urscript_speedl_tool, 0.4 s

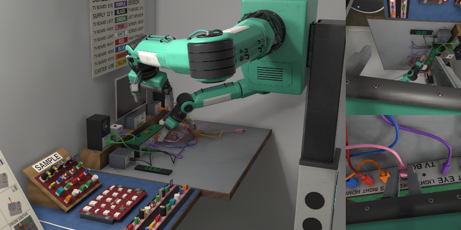R -38 761 2168, -48 85 19, -36 0 -93, 14. L -55 414 1522, 15 86 49, -89 -10 45, 110. Base. Camera 803, 0 29 96, 100 -1 0

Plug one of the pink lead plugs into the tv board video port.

speedl(in_tool([-0.019, -0.001, 0.013, 0.00, 0.00, 0.00]), a=5) # right
rq_move(255) # right
speedl(in_tool([-0.001, -0.001, 0.000, 0.00, 0.00, 0.00]), a=5) # left
rq_move(0) # left
set_base([0.000, 0.000, 0.000])
